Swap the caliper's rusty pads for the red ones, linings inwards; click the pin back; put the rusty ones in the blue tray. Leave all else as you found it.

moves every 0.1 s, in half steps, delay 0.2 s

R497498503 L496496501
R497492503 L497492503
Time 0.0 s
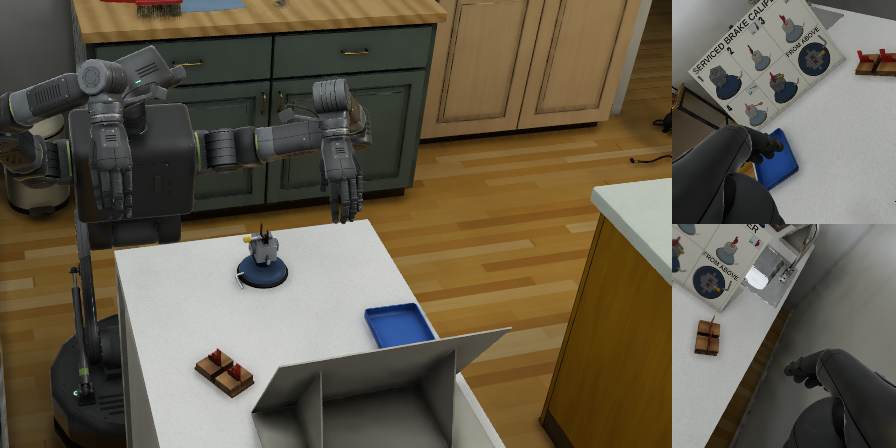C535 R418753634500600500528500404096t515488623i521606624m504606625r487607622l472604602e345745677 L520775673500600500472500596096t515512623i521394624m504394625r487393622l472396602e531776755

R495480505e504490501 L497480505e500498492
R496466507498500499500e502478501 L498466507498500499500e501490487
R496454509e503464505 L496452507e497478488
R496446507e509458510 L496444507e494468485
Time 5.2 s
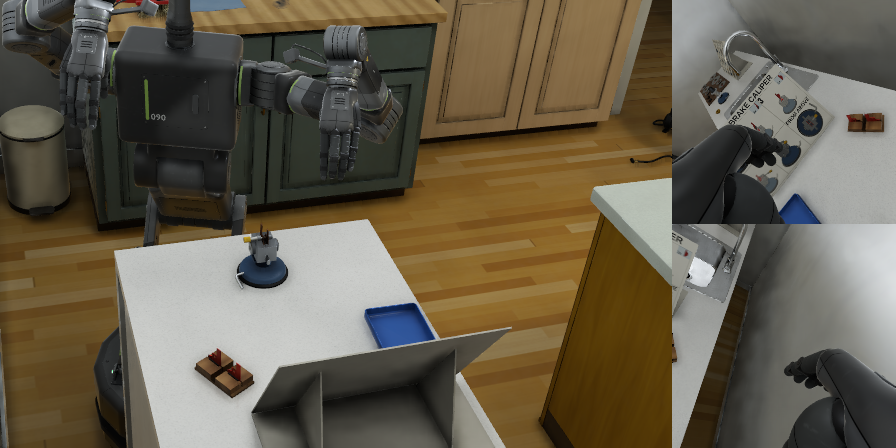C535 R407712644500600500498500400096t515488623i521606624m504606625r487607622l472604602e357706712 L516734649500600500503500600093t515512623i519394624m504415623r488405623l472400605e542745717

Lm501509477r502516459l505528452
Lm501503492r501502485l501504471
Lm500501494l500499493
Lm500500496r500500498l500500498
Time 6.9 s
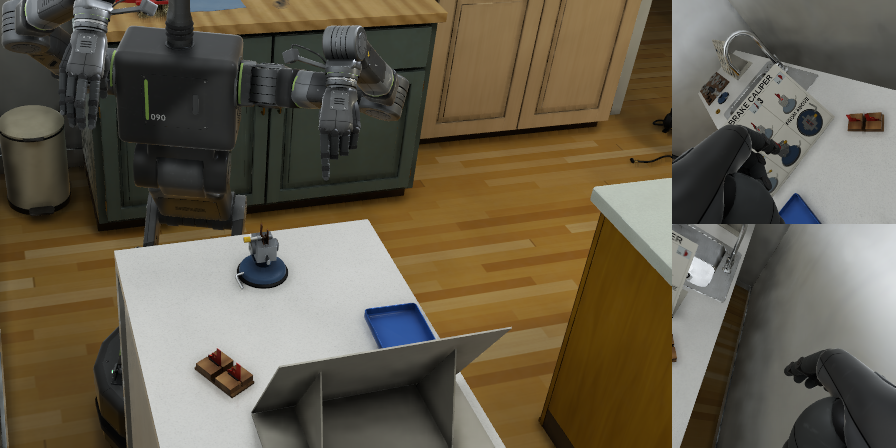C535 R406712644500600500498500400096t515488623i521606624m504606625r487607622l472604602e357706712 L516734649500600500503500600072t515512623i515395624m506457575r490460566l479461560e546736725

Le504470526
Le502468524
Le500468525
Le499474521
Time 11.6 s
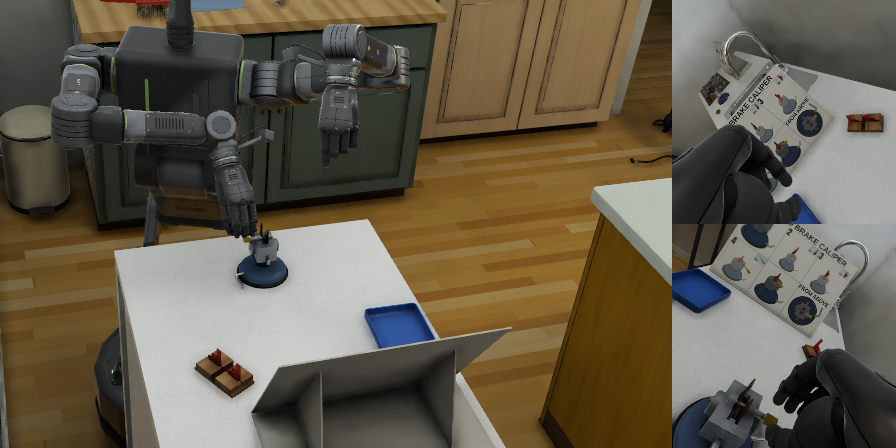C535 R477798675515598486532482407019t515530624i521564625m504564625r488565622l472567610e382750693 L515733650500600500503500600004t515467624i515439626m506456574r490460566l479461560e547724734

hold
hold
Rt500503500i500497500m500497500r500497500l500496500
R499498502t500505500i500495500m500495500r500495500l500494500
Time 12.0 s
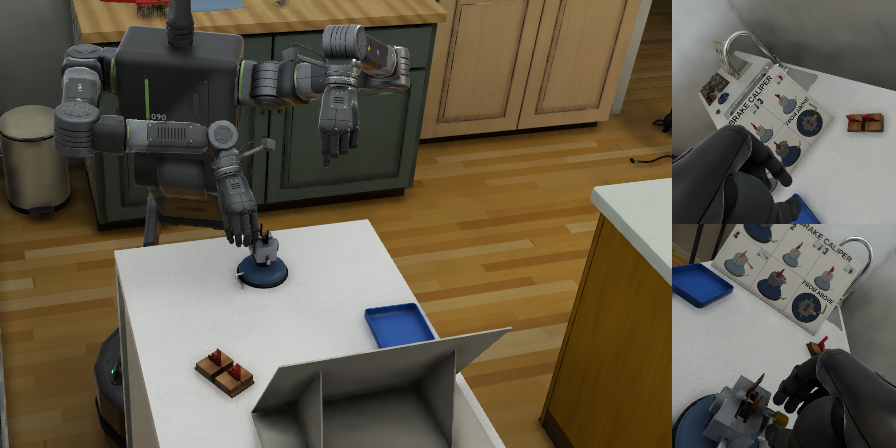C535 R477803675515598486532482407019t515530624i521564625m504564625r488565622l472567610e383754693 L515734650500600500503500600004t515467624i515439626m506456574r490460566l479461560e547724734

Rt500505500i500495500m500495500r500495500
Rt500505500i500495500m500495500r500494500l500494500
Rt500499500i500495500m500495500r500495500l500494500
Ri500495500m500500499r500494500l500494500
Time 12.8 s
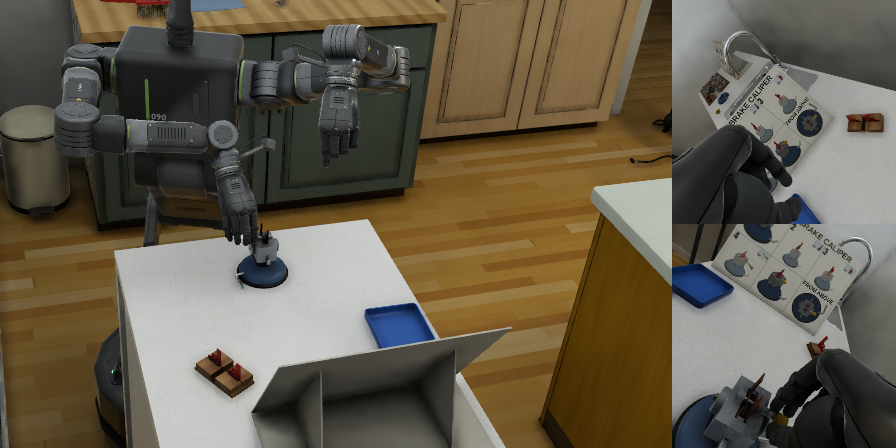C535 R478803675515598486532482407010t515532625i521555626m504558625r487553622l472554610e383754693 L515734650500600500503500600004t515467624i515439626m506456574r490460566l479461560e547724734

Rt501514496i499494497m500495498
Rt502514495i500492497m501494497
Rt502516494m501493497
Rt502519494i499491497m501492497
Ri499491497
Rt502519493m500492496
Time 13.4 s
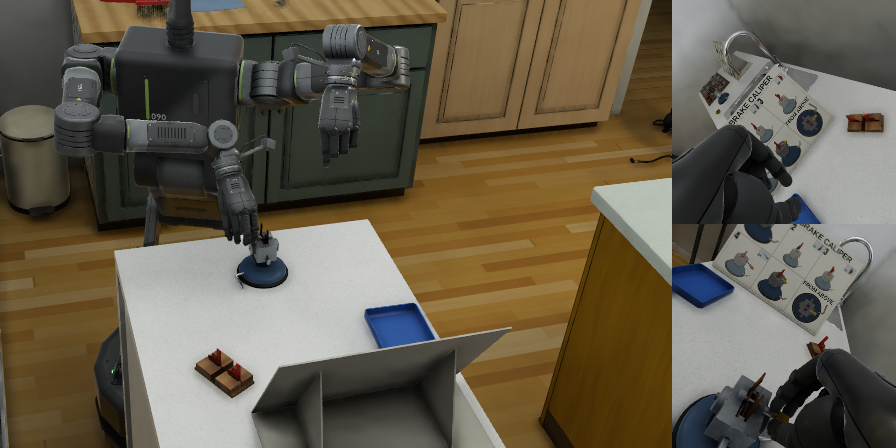C535 R478803675515598486532482407006t515535624i521556625m504558626r488551622l472553610e383754693 L515733650500600500503500600004t515467624i515439626m506456574r490460566l479461560e547724734

R494498499t503521492i499490496m500491496 L493502506500502500500
R491498498 L484508512500508500500
R485498497 L473526523500518500500
R480498494 L461550534500530498500
R475500492 L453572542500540498500
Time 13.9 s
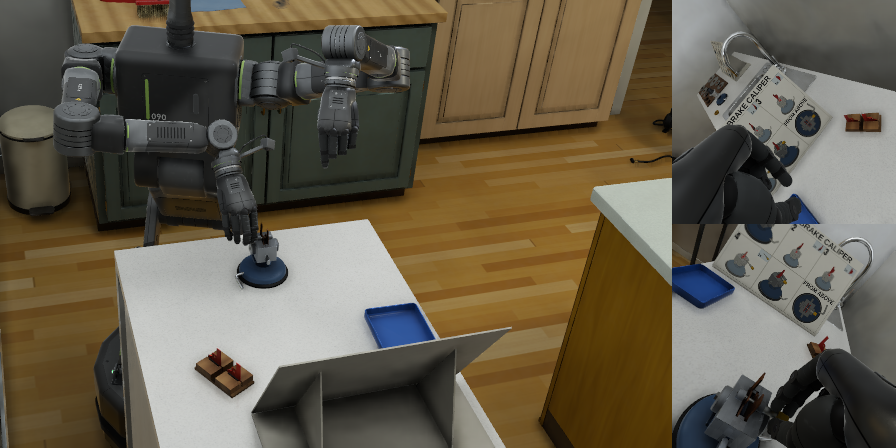C535 R477802675515598486532482407006t515536624i521556625m504558626r488551622l472553610e383754693 L514735651500600500505500600004t515467624i515439626m506456574r490460566l479461560e547725734

R473500490 L447582544501546498500
R469498489 L449584543501550498500
R464498488 L450584541500554498500e525542525
R462498487 L452586540500554498500
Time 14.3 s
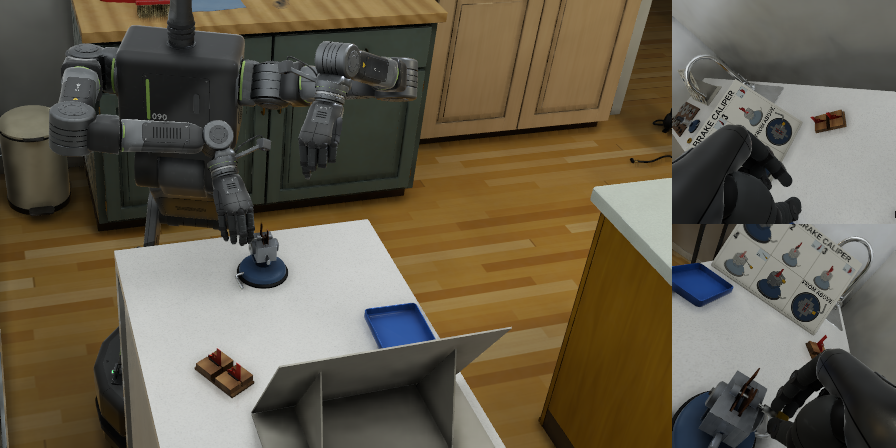C535 R475803675515598486533482407006t516536624i521556625m504558626r488551622l472553610e380753693 L506748658501600500529500596004t515467624i515439626m506456574r490460566l479461560e553733738

R464498488 L454588542500554498500
R462498488 L458590541500554498500
R454498488 L460590540500552500500
R446498488t500520492i500488495m501492495 L461588536500548500500
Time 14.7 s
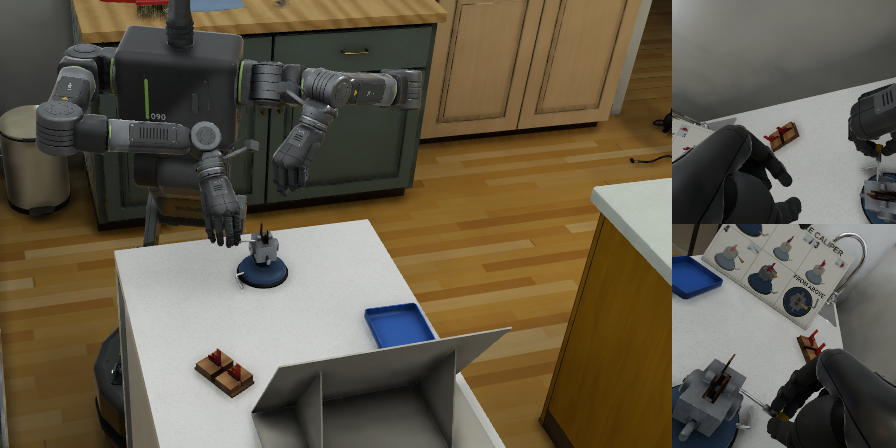C535 R468803672515598486532482407005t516536624i520556625m504557626r488551622l472553610e374753692 L497765666504600499562499578004t515467624i515439626m506456574r490460566l479461560e557741742

R439500488 L464584531500542498500
R446500488 L471570525500532498500
R459498493 L481550517500522500500
R477498497 L492530508498512500500
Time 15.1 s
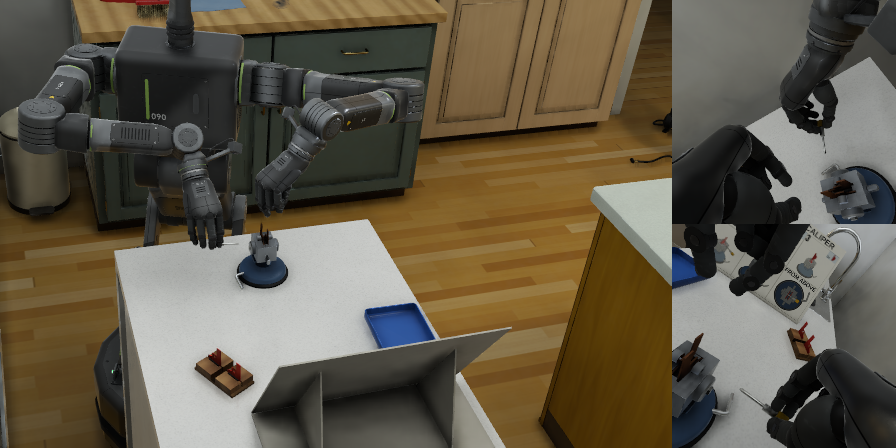C535 R458803669515598486532482407005t516536624i521556625m504557625r488551622l472553610e363753692 L489784673504600497585498553004t515467624i515439626m506456574r490460566l479461560e558748742

R490498500 L499512504
hold
L499496502500500500500
hold
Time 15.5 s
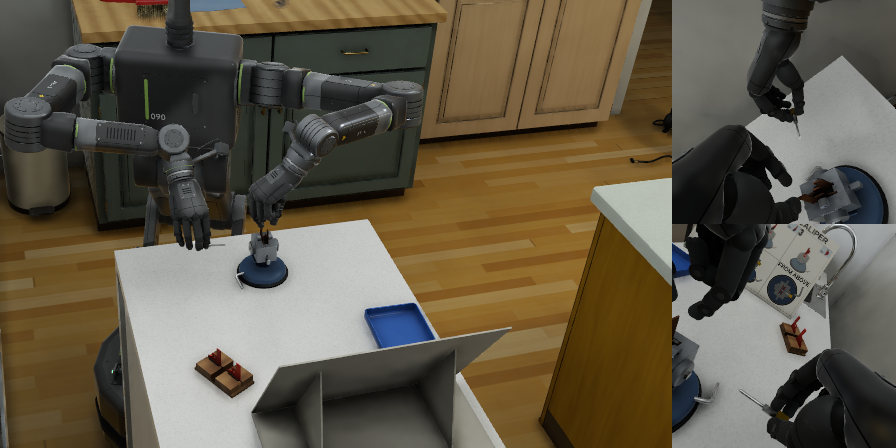C535 R453803667515598486532482407005t516536624i521556625m504557625r488551622l472553610e358753693 L487791675504600496590498544004t515467624i515439626m506456574r490460566l479461560e558750743

L496498501
Ri499489496m500491496 L496510501e501494504
L499524502e501498504
L499530504e500506502
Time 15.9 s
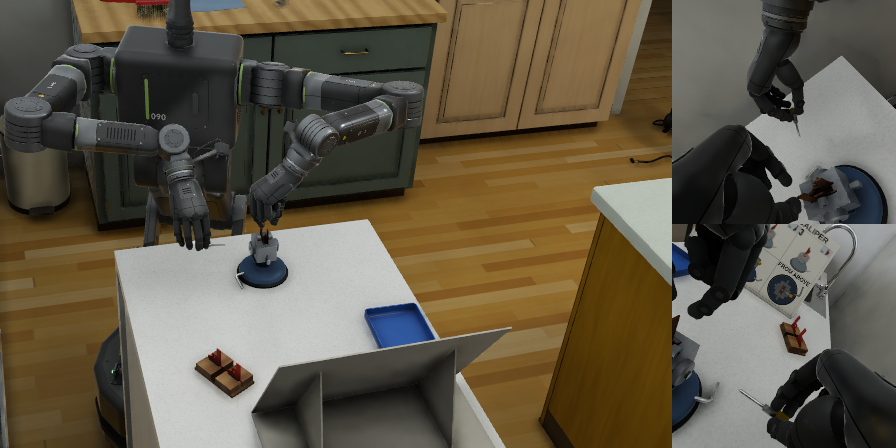C535 R453803667515598486532482407005t516536624i521556625m504557625r488551622l472553610e358753693 L487791675504600496590498543004t515467624i515439626m506456574r490460566l479461560e558750742

L499526504
Rt499519493 L499516502500500500500
hold
hold
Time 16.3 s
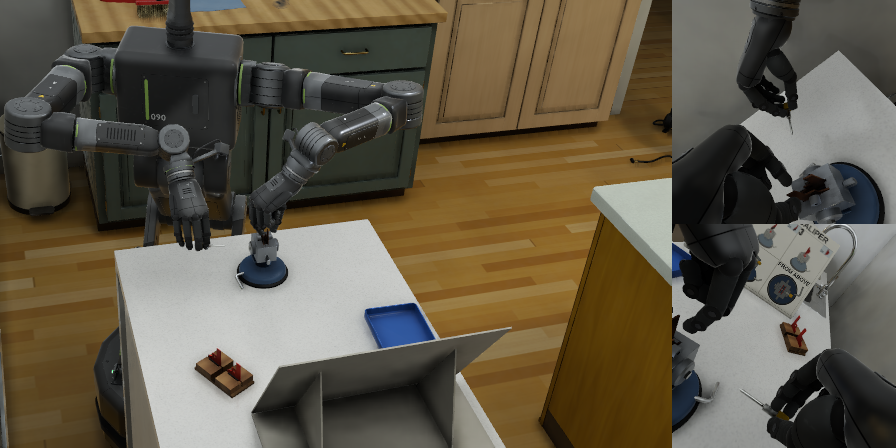C535 R453803667515598486532482407005t516537624i521556625m504557625r488551622l472553610e358753693 L487797675504600496590498544004t515467624i515439626m506456574r490460566l479461560e559751743

Lt500498500i500503500
Lt500496500i501505500
Lt500496500i501506500
Lt500496500i501506500
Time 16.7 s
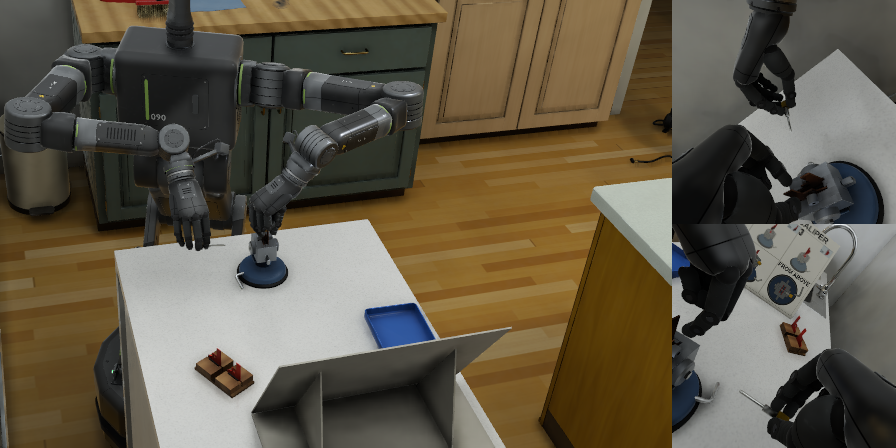C535 R453803667515598486532482407005t515536624i521556625m504557625r488551622l472553610e358753693 L487798675504600496590498544004t515467624i515440626m506456574r490460566l479461560e559751743

Lt500496500i500505500
Lt500496500i500505499
Lt500496500i500503499
Lt501497499i501505499l500500499
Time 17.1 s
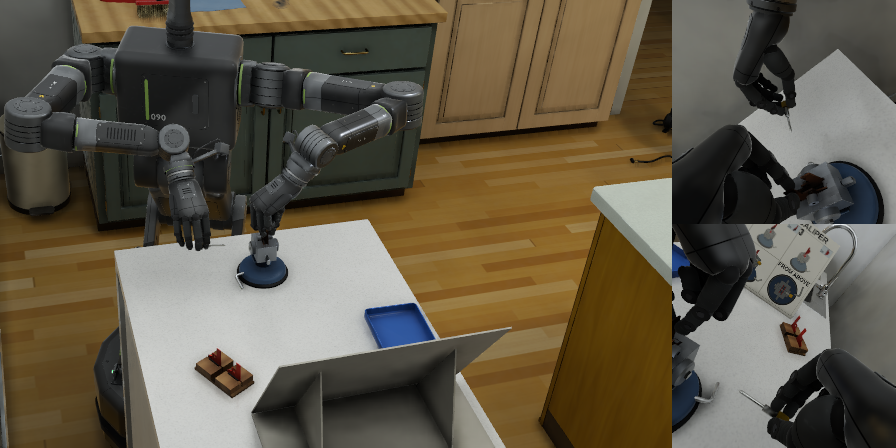C535 R453803667515598486532482407005t515536624i521556625m504557625r488551622l472553610e358753693 L487798675504600496590498544000t515462624i516446626m506456574r490460566l479461560e559751743

Lt501494497i502508497m500500497r500500497l500500497
hold
Lt500492497i501508497m500500497r500500497
Lm500500497r500500497l501500498
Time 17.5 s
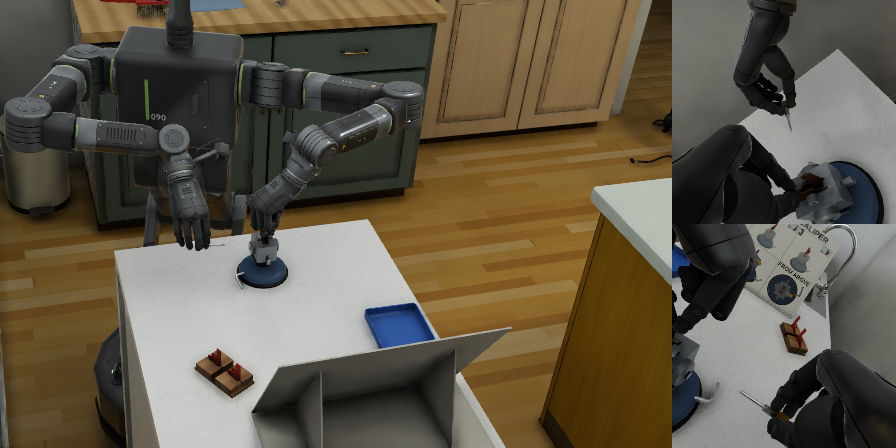C535 R453803667515598486532482407005t515536624i521556625m504557625r488551622l472553610e358753693 L487798675504600496590498544000t515461624i517448626m506456573r490460565l479461559e559751743

Rt499515494i500492497m501492496 L499486502m500500497l501499498
Rt498513496i500493498m501493497 L499466502t501493498m500500497r500500497l501499498
Rt498511496i500494498 L500448500500498502500m500500497r500500497l500500498
Rt498509497i499495498 L504438499500494502500
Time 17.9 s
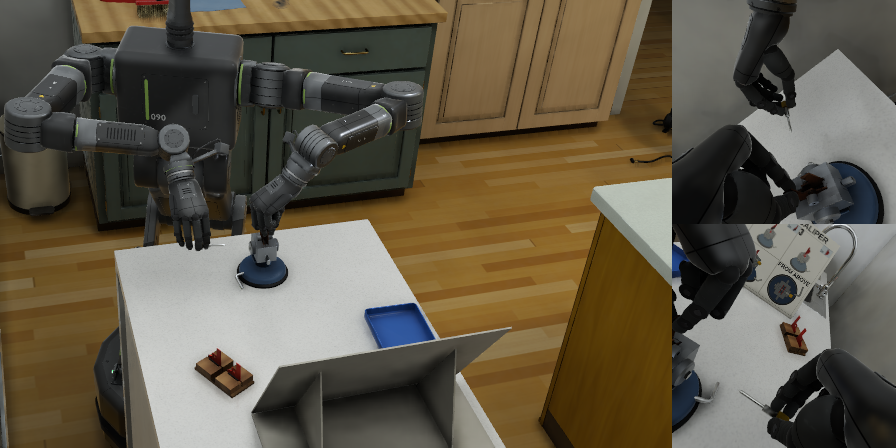C535 R453803667515598486532482407005t515536624i521556625m504557625r488551622l472553610e358753693 L487797675504600496590498543000t515461624i517449625m506456569r490460561l479460556e559751743

Rt498509497i499496498 L523442486497484505500m500500497r500499498l500500498
Ri500497499m500494497 L554452468494470508500
Rt499509497i500498499 L583470453493458512500
Rm500495498 L598488446491450513500m500499499r499499499l500499499
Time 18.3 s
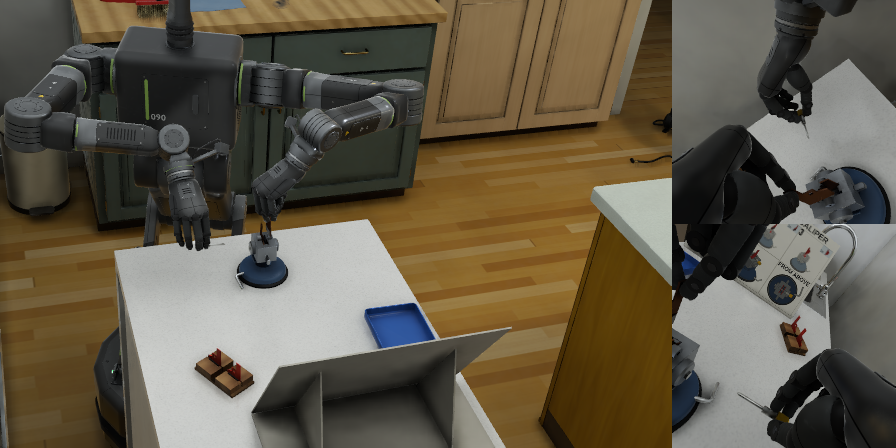C535 R453803667515598486532482407006t515535625i521555625m505557625r488551622l472553610e358753693 L489786673502600496588500548000t515461624i517449625m506456566r490460559l479460554e559749744

Rt499508498 L601502443487444513500
L598508444484442512500
L594514447484442510500
Rm500495498 L590516447483442508500
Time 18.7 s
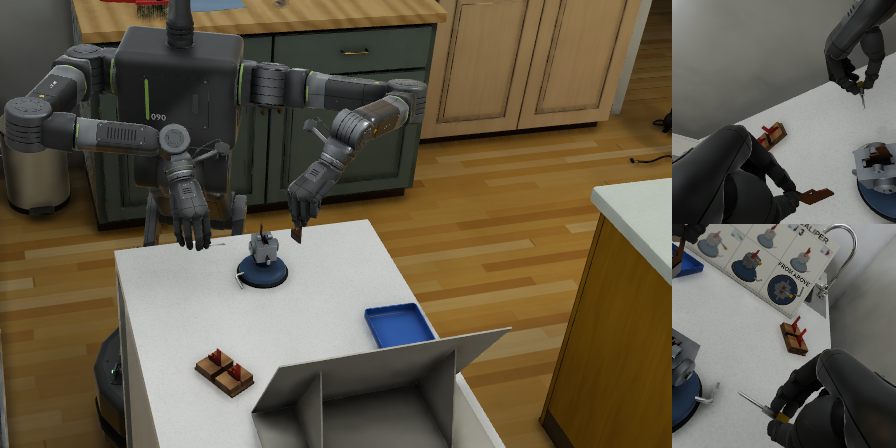C535 R453803667515598486532482407007t515535625i521556625m504557625r488551622l472553610e358753693 L508783663496599489567511573000t515461624i517449625m506455564r490459558l478459552e561753752

L588520448481442507500
L586522448479442505500
L586526448478440503500
L586526448480440501500
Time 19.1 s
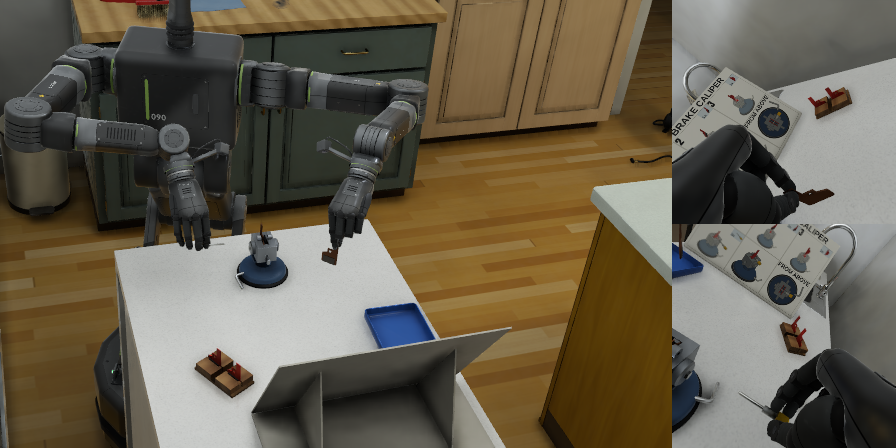C535 R453803667515598486532482407007t515535625i521556625m504557625r488551622l472553610e358753693 L527787651496597476532524592000t515461624i517449625m506455564r490458557l478459552e563756757

L586530446479442499500e497496478
L587534444479444497500e494494465
L585536445480446494500e490496451
L583540445484450494500e484502442
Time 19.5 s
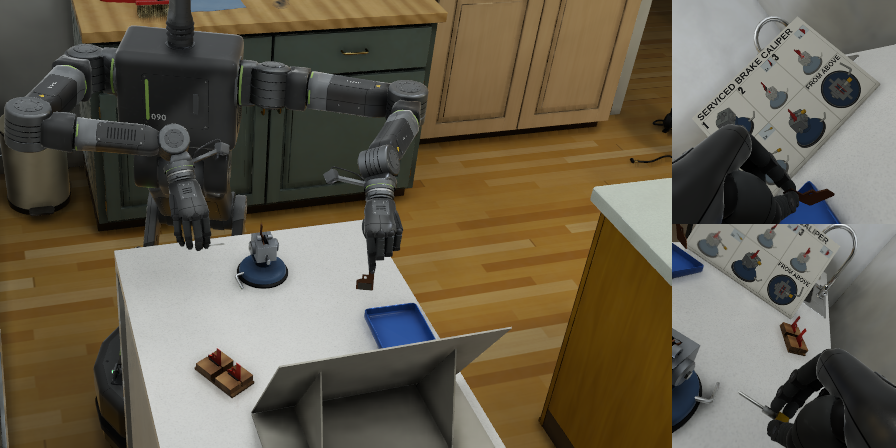C535 R453803667515598486532482407007t515535625i521556625m504557625r488551622l472553610e358753693 L546793640507593464492537593000t515461624i517449625m506455564r490458557l478459552e563757756

L567538455486460493500e483506445
L544532469490472494500
L521522485493484496500
hold
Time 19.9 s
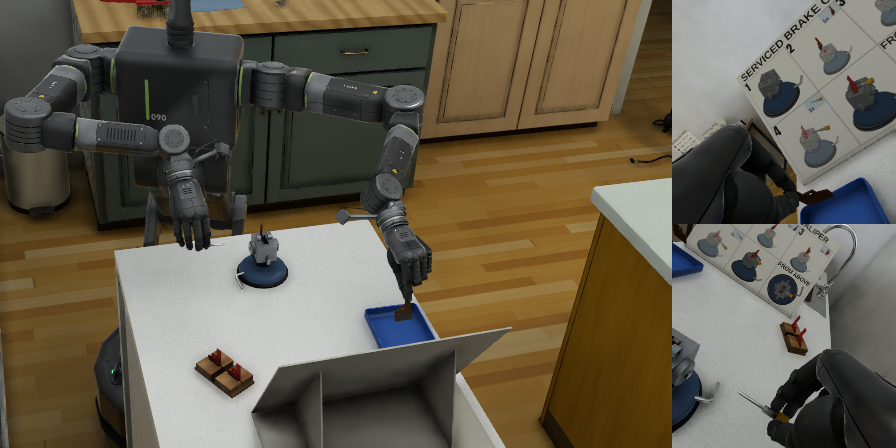C535 R453803667515598486532482407007t515535625i521556625m504557625r488551622l472553610e358753693 L564801629523588459464547581000t515461624i517449625m506455564r490458557l478459552e560757746

Rt500508498i500498500
hold
hold
L498512500
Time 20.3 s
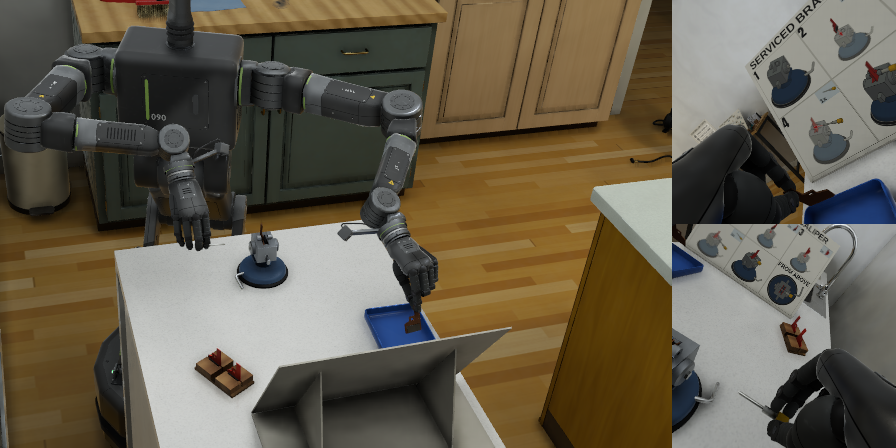C535 R453803667515598486532482407007t515535625i521556625m504557625r488551622l472553610e358753693 L567804627527587458459550577000t515461624i517449625m506455564r490458557l478459552e559757743

L499528502
L499542502
L497544503
L497538503
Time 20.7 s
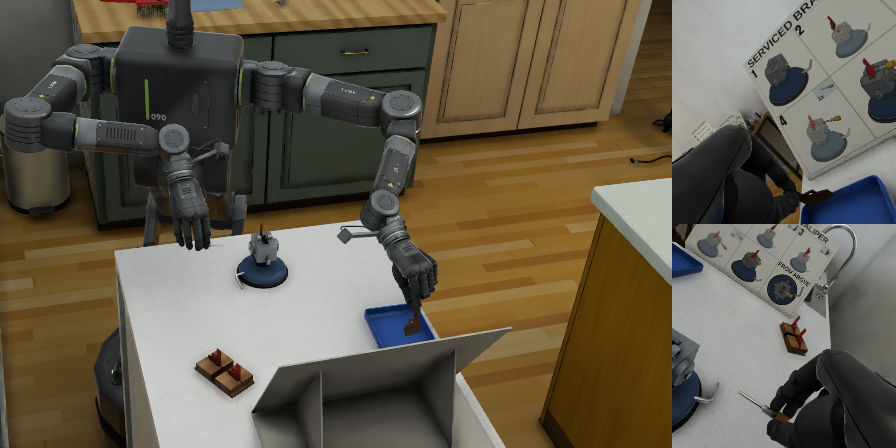C535 R453803667515598486532482407007t515535625i521556626m504557625r488551622l472553610e358753693 L567807627527587458460550577000t515461624i517449625m506455564r490458557l478459552e559758742

L497528503t502494499i501505499r500499500
L499512502t500498500i500502500r500499500
L499502502t500501500i500499500r500501500
Lt500502500r500501500
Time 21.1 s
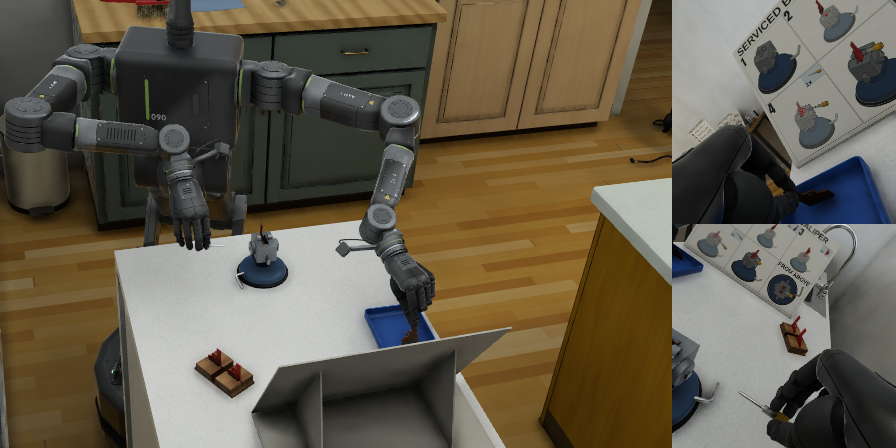C535 R453803667515598486532482407007t515535625i521556626m504557625r488551622l472553610e358753693 L567815627527587458460550577000t515461624i517448626m506455564r490458557l478459552e558761740

Lt500502499i499496500
Lt500501499i499492501
Lt500505500i499489500m500500502r500500501l500500501
Lt500509500i498484500m500501505r500501504
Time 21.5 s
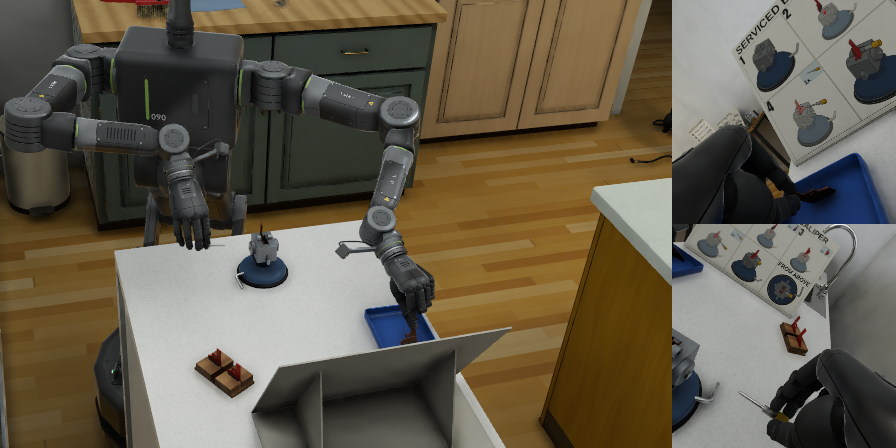C535 R453803667515598486532482407007t515535625i521556626m504557625r488551622l472553610e358753693 L567815627527586458460550577000t515464625i517450625m506455564r490459557l478459552e558761740

Lt500506501i498487500m500500506l501502505
Lt500502500i499494499m500499504l501502505
Lm500501505r500500502l500500503
Lr500500502l500500503
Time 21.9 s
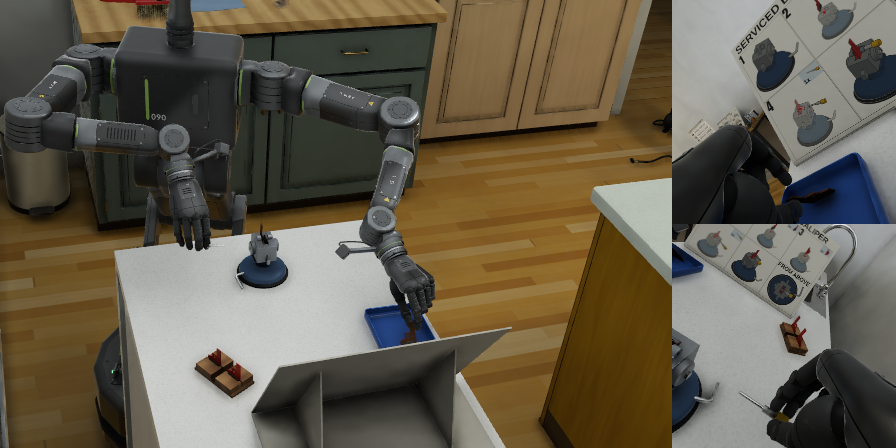C535 R453803667515598486532482407007t515535625i521556626m504557625r488551622l472553610e358753693 L567816627527587458460550577010t515471624i515436626m506456569r490460561l478459554e558761740

Li500501500r500500502
Lm500500502r500500502
Lr500500502
Lr500500502
hold
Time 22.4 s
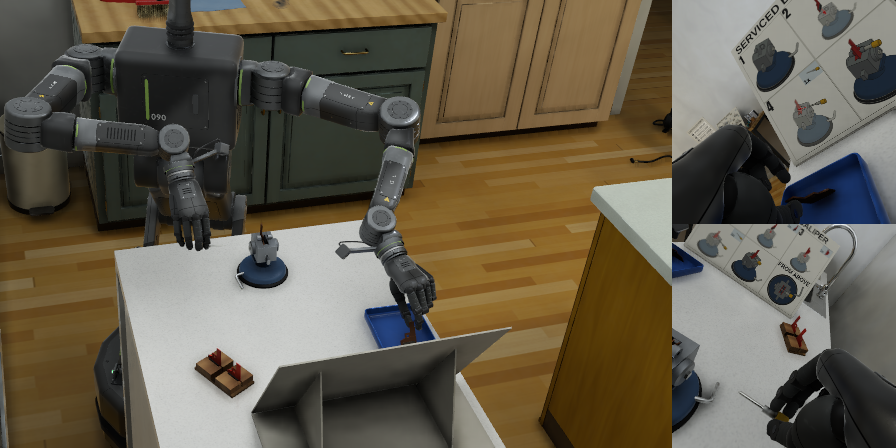C535 R453803667515598486532482407007t515535625i521556626m504557625r488551622l472553610e358753693 L567816627527587458460550577009t515470624i515435625m506457574r490460564l478461559e558761740

hold
L482480504504504499500
L464462505506510499500
L437452493510518498500
L412454478514524497500e490472476
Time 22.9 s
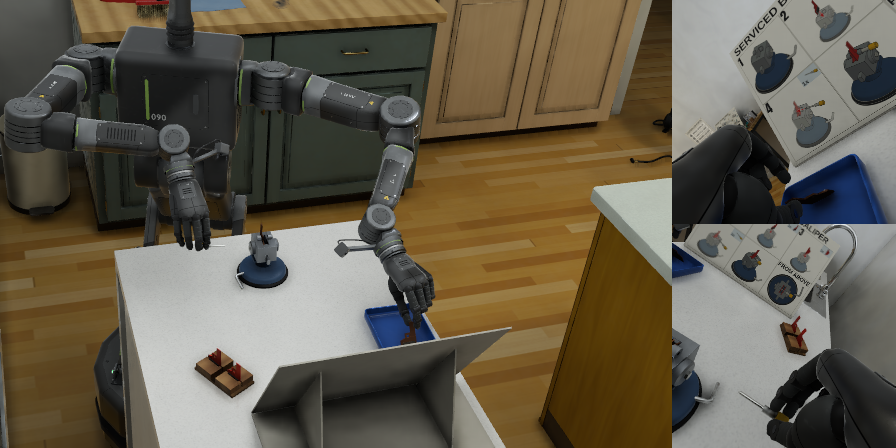C535 R453803667515598486532482407007t515535625i521556626m504557625r488551622l472553610e358753693 L565814627527587459461549578009t515470624i515436625m506457574r490460566l479461559e558760741

L397462463518528496500
L395468457519530495500t500498500i500502500
L394476453521532493500
L394478451519536491500t501493498i501506498m500500497r500499498l500500498
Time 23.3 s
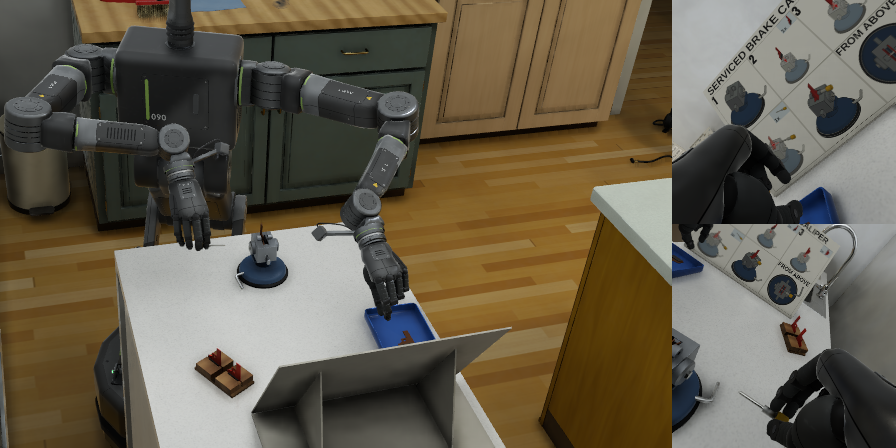C535 R453803667515598486532482407007t515535625i521556626m504557625r488551622l472553610e358753693 L548806622522590463476541588009t515470624i515436625m506457574r490460566l479461559e556756736

L396482451518536489500t501500500i500501500m499500500r500500501l500500501e449470432
L396486451518536488500t500497499i500504499m500500499r500500499l501500500e440466428
L393488448517538486500t500496499i500504499m500500497r500500497l501500498
L395494449517538484500t500501501i500499501m500500501r500500501l500500501
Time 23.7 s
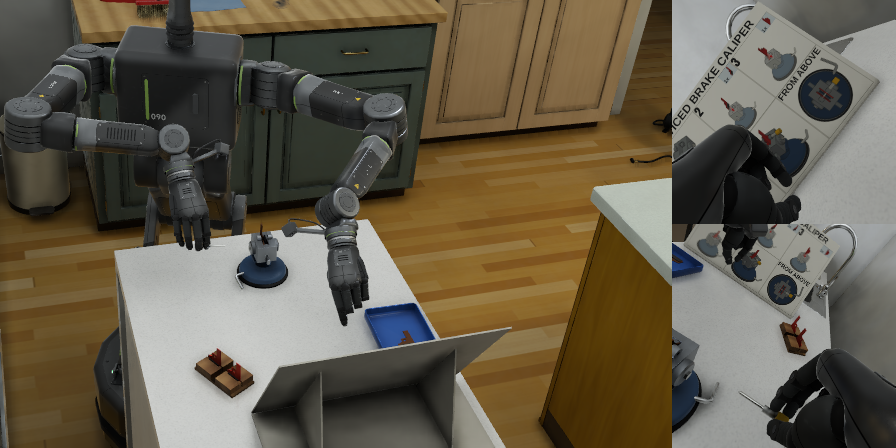C535 R453803667515598486532482407007t515535625i521556626m504557625r488551622l472553610e358753693 L527803612520594471501529596003t516466623i516439625m506457573r490460565l478461559e548751723

L395492447515538484500t500501500i500499500m500500501r500500501l500500501
L395496447512538483500t500497499i500503499m500500499r500499500l500500499
L395500447510538483500t500501501i500499501m500500501r500500501l500500501
L397506449508534484500l500500501
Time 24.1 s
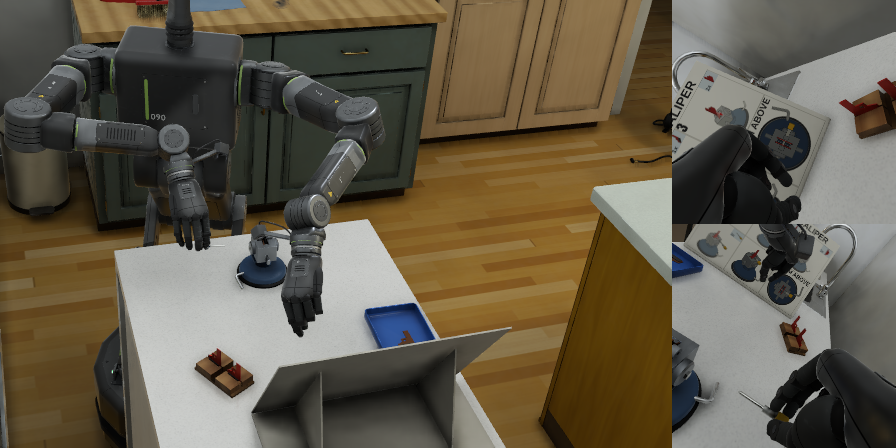C535 R453803667515598486532482407007t515535625i521556626m504557625r488551622l472553610e358753693 L506802601523594477528516595003t515466624i516440625m506457573r490460565l479461559e534746709

L402512450506532484500
L411516455505528485500
L435520468504520489500t500501500
L461522483501512494500
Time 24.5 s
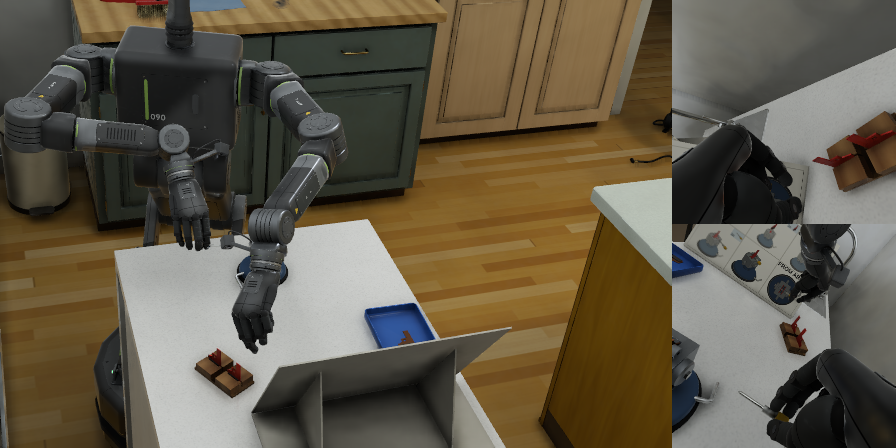C535 R453803667515598486532482407007t515535625i521556626m504557625r488551622l472553610e358753693 L486804590528593477551506586004t515467625i516439626m506457574r490460566l478461560e514751696

L485514495499506496500
L496502501
hold
hold
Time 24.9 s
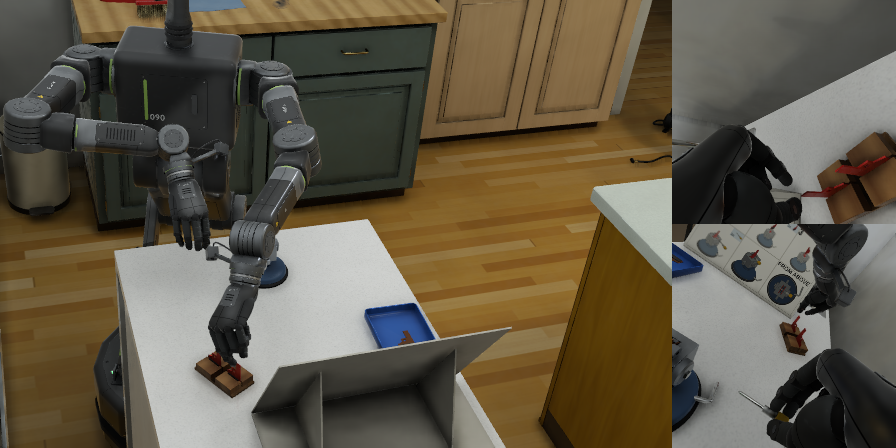C535 R453803667515598486532482407007t515535625i521556626m504557625r488551622l472553610e358753693 L479808586530592476558502581005t515468625i516439626m506457574r490460566l478461560e501756691

hold
L497510503
L497524505
L499530504
L501524504498502500500
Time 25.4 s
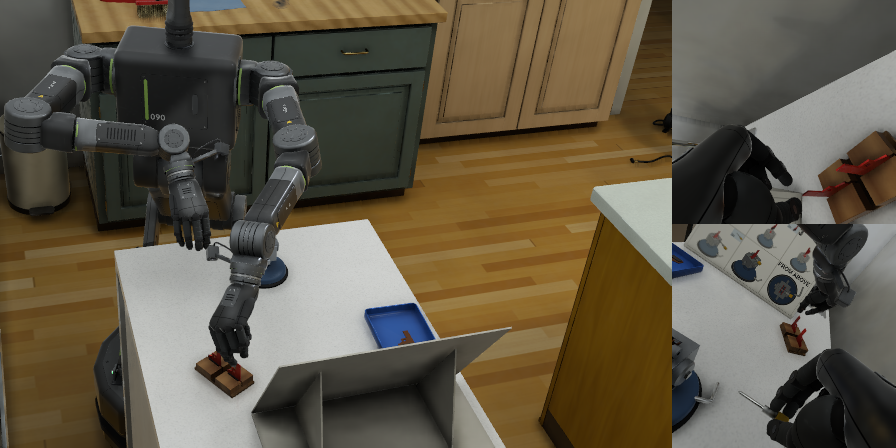C535 R453803667515598486532482407007t515535625i521556626m504557625r488551622l472553610e358753693 L480808586530592475558503581005t515468625i516439626m506457574r490460566l478461560e500756691

L499514502e496504499
hold
L497496503500500500500
Lt500496500i500505500
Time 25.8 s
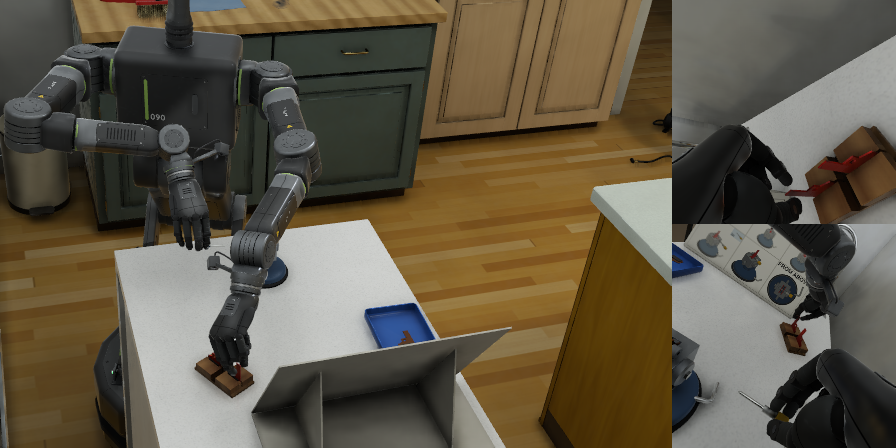C535 R453803667515598486532482407007t515535625i521556626m504557625r488551622l472553610e358753693 L480814586530592475559503581005t515468625i516439626m506457574r490460566l478461560e501759691

Lt500494500i501507500
Li501507500
Lt500494500i501507499
Lt500495500
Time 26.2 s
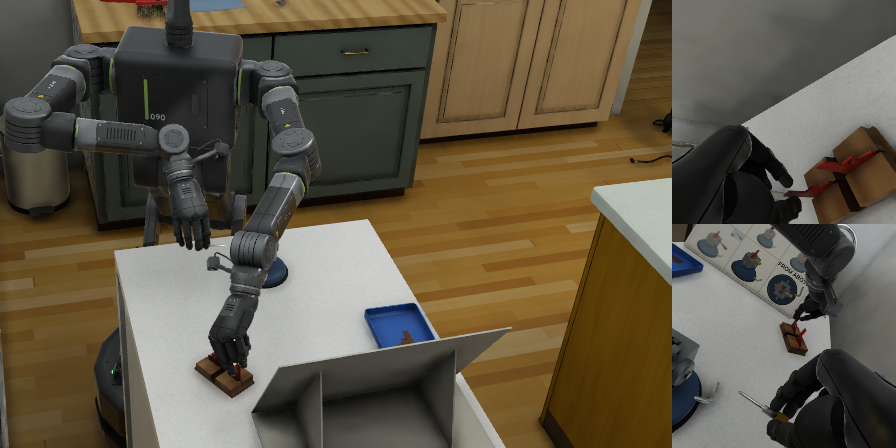C535 R453803667515598486532482407007t515535625i521556626m504557625r488551622l472553610e358753693 L479814586530592475559503581000t515465625i516442626m506457574r490460566l478461560e500759691

Lt500496498i500505498r500500499l501500499
Lt501493497i501508497m500500497r500500497l501500497
Li501507497
Lt500492498i501508498m500500497r500500497
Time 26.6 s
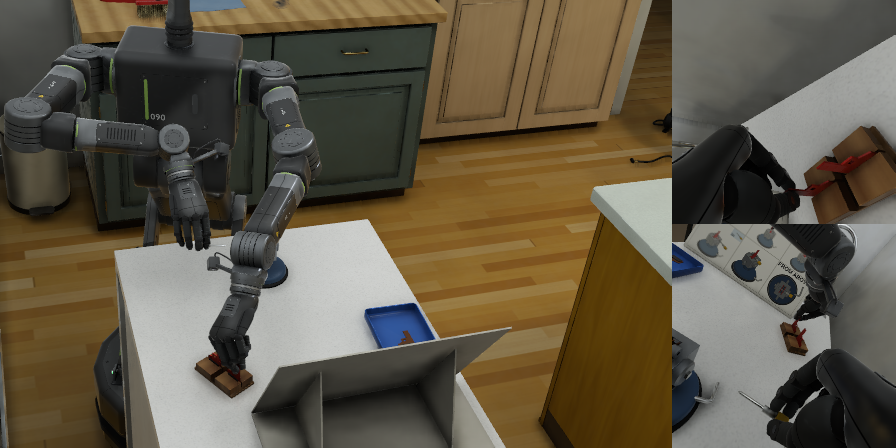C535 R453803667515598486532482407007t515535625i521556626m504557625r488551622l472553610e358753693 L479814586530592475559503581000t515461625i517447626m506457574r490460566l479461560e500759691

Lm500500497r500500497l500500498
L499486504m500500497l500500498
L499470504t501492497m500500497r500500497l500500498
L499450515500502500500t501492497m500500497r500500497l500499498
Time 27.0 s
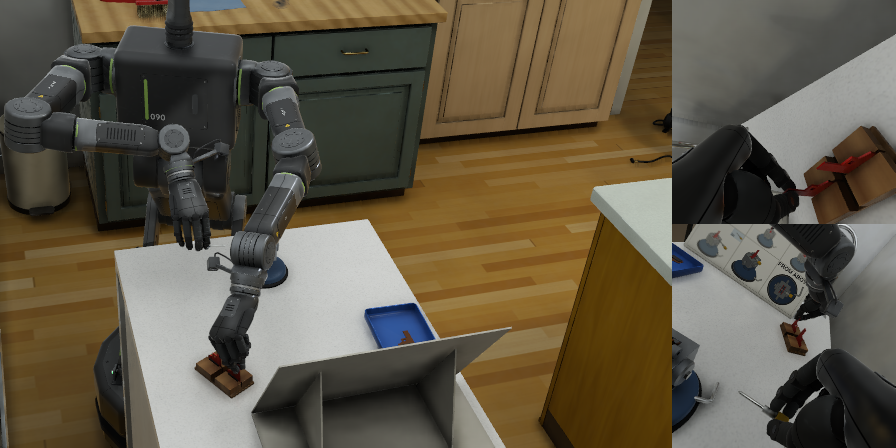C535 R453803667515598486532482407007t515535625i521556626m504557625r488551622l472553610e358753693 L479814586530592475559503581000t515461624i517448626m506457571r490460562l479461557e500759691

L500436535500506500500
L505430563500510500500m500500497r500499498l500499498
L509432588500514500500
L512440608500516500500e607444561
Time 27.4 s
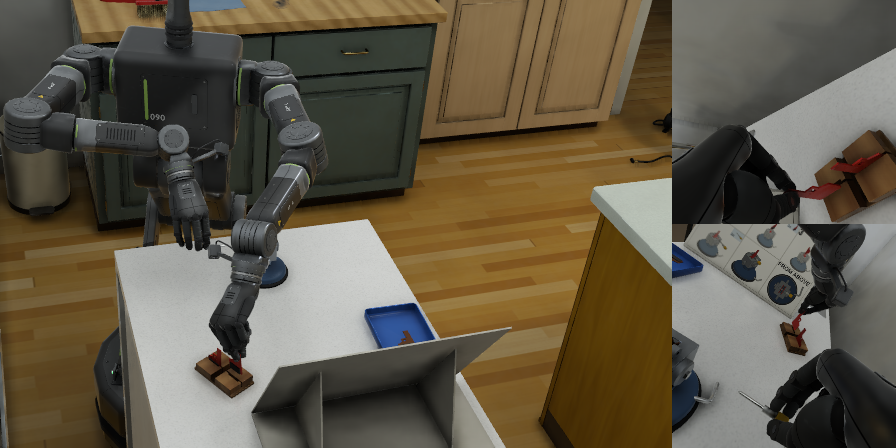C535 R453803667515598486532482407007t515535625i521556626m504557625r488551622l472553610e358753693 L479806588529592474560503580000t515461624i517449626m506457567r490460559l479460554e506753693

L511448615500518502500m500499499r500499499l500499499e601454568
L510454617502520501500e591468571
L508458617502520501500e583480573
L508460619502520500500e577490574
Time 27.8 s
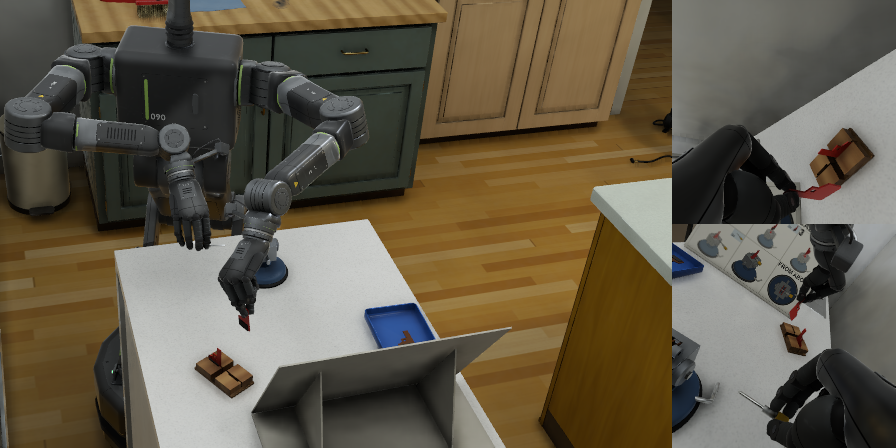C535 R453803667515598486532482407007t515535625i521556626m504557625r488551622l472553610e358753693 L482794608526592470568504573000t515461624i517449625m506457565r490459558l478459553e527742705

L510464619502520500500e572496577
L510466621502522500500e569504580
L511468623502522501500e563512582
L510472621502520501500e557516583
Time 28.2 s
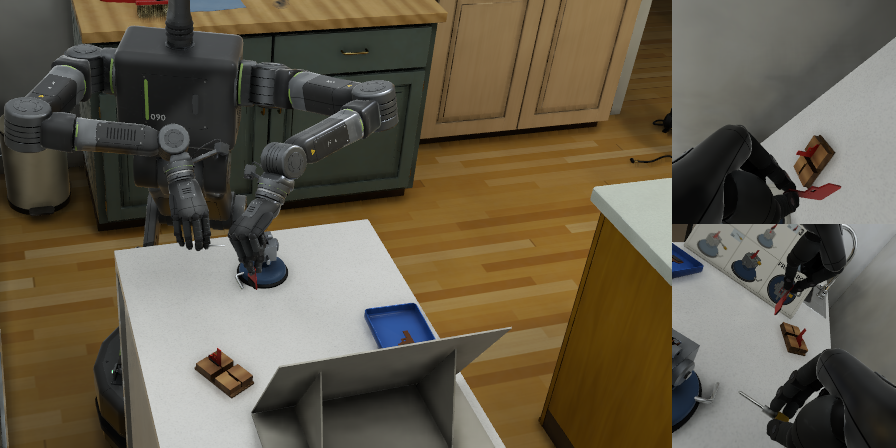C535 R453803667515598486532482407007t515535625i521556626m504557625r488551622l472553610e358753693 L483786631522592467578504563000t515461624i517449625m506456564r490459557l478458552e543739720

L510478621502518501500e551524582
L510482619502518500500e547530583
L509488615502516500500e540534581
L507498597502514500500e531532571
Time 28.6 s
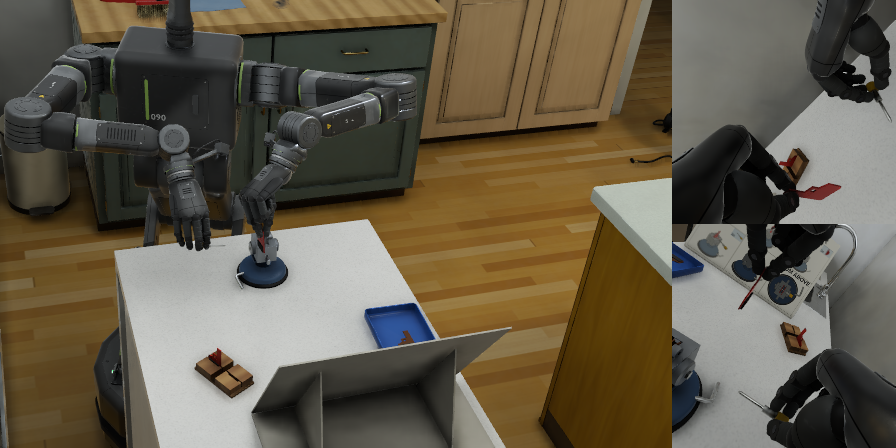C535 R453803667515598486532482407007t515535625i521556626m504557625r488551622l472553610e358753693 L486781655516592464585505552000t515461624i517449625m506456564r490459557l478458552e554742737

L504510567502510500500
L503514536
L499510515
hold
